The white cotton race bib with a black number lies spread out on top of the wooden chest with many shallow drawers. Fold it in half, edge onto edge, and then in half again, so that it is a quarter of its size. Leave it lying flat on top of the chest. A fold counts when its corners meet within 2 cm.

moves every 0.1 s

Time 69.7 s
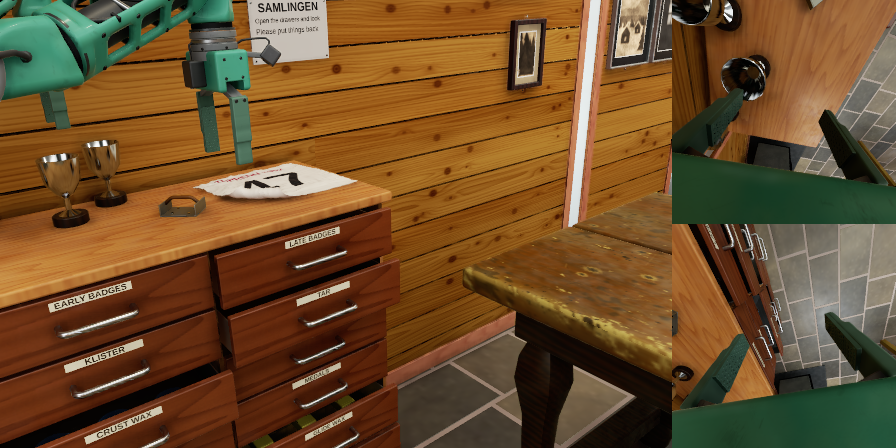C519 R461541452500600500559500419104e416501372 L372534504500600500559500419104e325507430

hold
R502500497 L501500499
R505500491500501500493 L503500497
R513500480 L508500491500501500500
R520501467501503500491 L516501484500503499495
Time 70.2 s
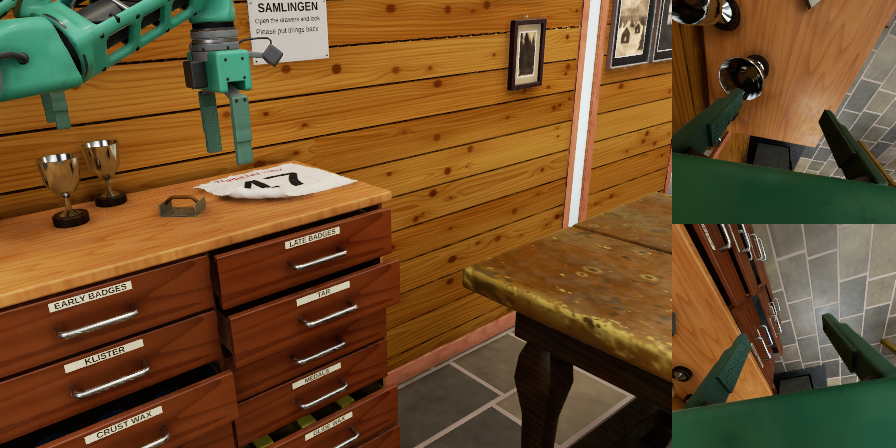C519 R462541449500600500558500418097e416502370 L373534503500600500558500419104e325507430

R526501457501503500500 L526502475500505499500
R529501452501504501493 L536503467499507498495
R528500454500503501500 L542503461499508498500
R527500457500503501495 L545502459499509498496
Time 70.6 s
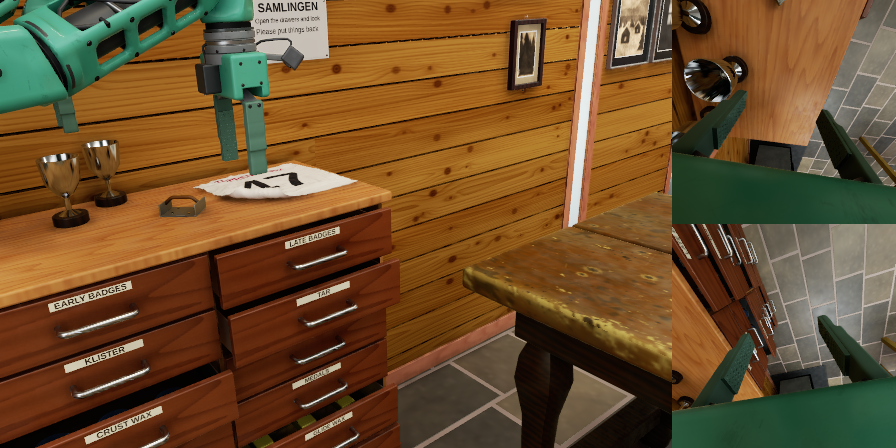C519 R471541431499600502554502416085e414505360 L384535491502600500552499414095e323509428

R524501461500503500500 L546503458499510498500
R522501465500503500496 L546503459499510497496
R521500467500503500500e499507487 L546504459499511497500e503506505
R520500468500503500497 L547503459499511496495
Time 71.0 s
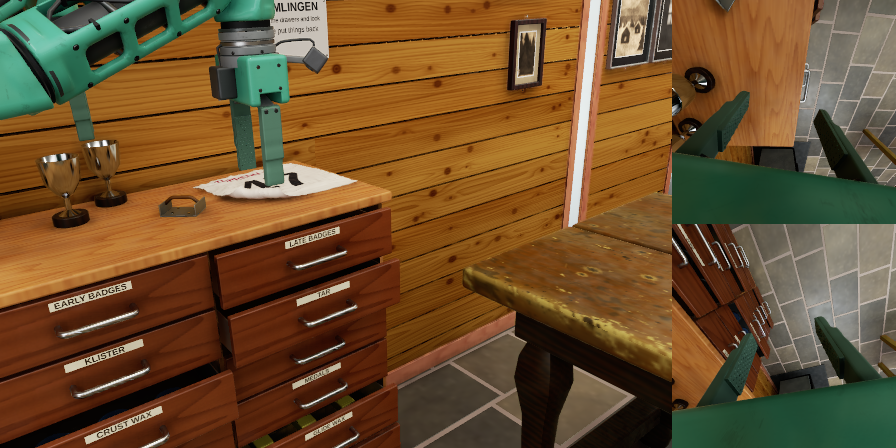C519 R479541417499600502551502414077e414506354 L400536475504600498540497408087e323511431

R519501470 L547503459499511497500
R518501471500502500496 L547503460499510497496
R518500472501502500500 L547503459500510497500e520504508
R517500472501503501497 L547503459500511496495e522502506
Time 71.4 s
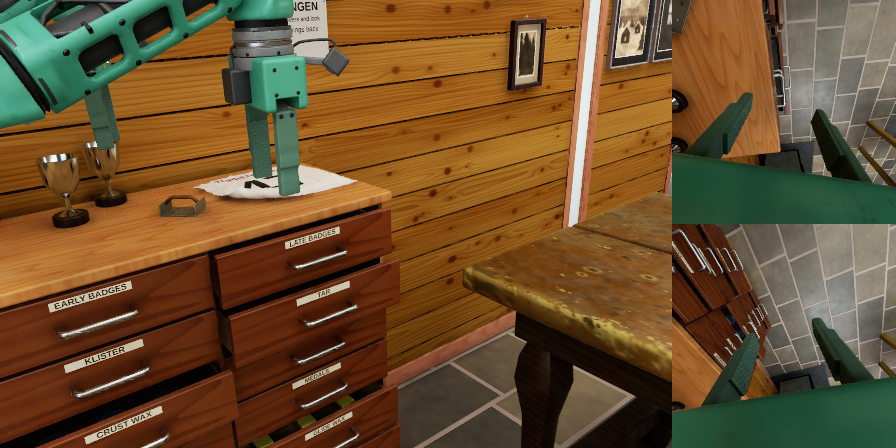C519 R485542406499600503549503413070e413507350 L416537458507600497527495404079e329514434

R516501473 L546503459500511496500e524501505
R516500474500502500496 L547503460499511496496
R516500474500502500500 L547503460499510496500
R516500474500502500497e503506496 L547503460500510496495e521504501
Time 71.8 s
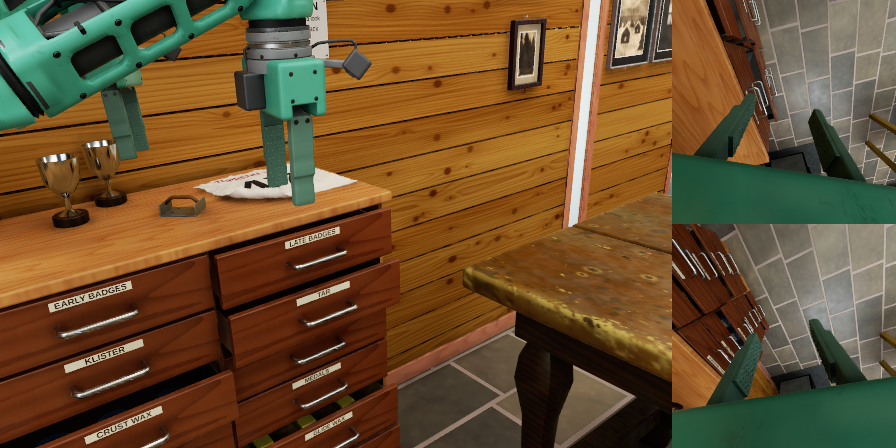C519 R490542397499600504547504412064e413507347 L430538444510599495515494401071e340514435

R516500474500502500500 L547503460500511496500
R516500474500502500497 L547502460500511497495
R516500474500502501500 L548502460500511497500
R516500475501502501497 L548503460500511496496
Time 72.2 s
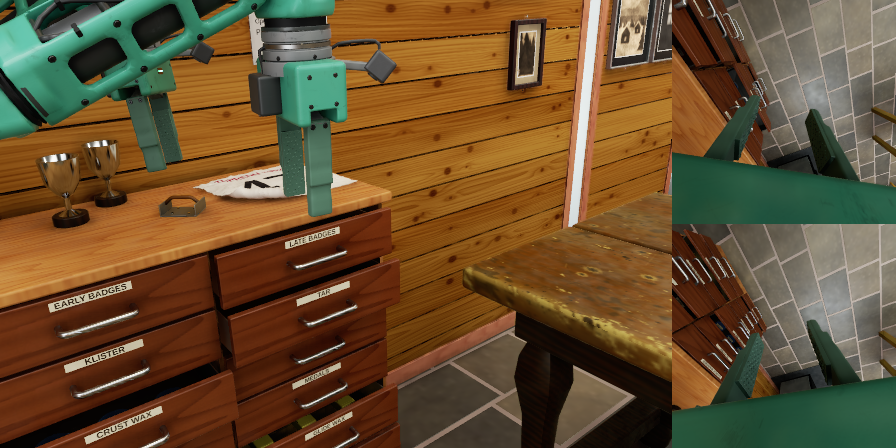C519 R495542386499600504544504410058e415508346 L446540427513599494501494400061e352513432

R516501475501502500500 L547503460501511496500
R515501475500502500496 L546503460501510496496
R516501474500502500500 L547503460501510496500
R516500473500502500497 L547503460500510496495
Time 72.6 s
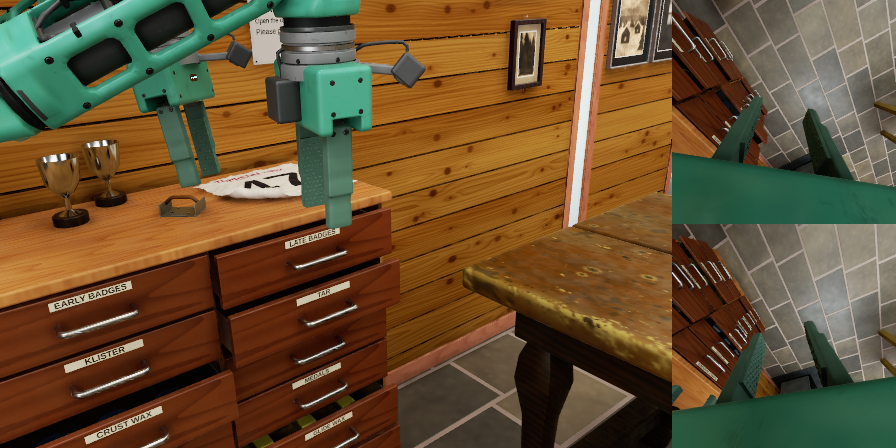C519 R501542375498600505542505409051e416508344 L464541409517598493486495401054e366511427

R517500473500502500500 L548503461500511496500
R517500473500502501496 L547503461501511496496
R517500473500502501500 L548503461501511495500
R517501472501502500497 L548502460501510495496
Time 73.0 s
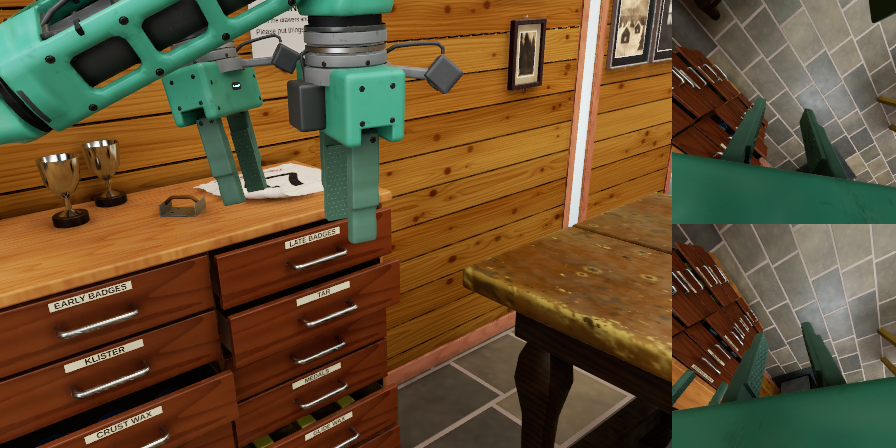C519 R506542365497600506539506408044e420507343 L481542392520598491471497404045e380505420

R517500472501502500500 L545503462501510496500
R516501473500502500500 L543502465501509496500
R514499477500502500500 L536502471501508496500
R510501484 L527501480500505497500
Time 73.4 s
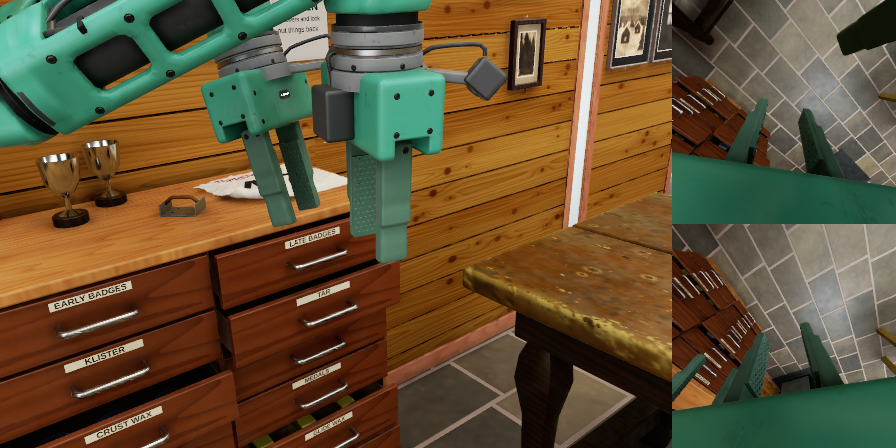C519 R512542354498600506537507407041e423507341 L495543377523597489460499408041e392494413

R505500491500501500500 L514502490500503498500
hold
R501500499 L502500501
hold
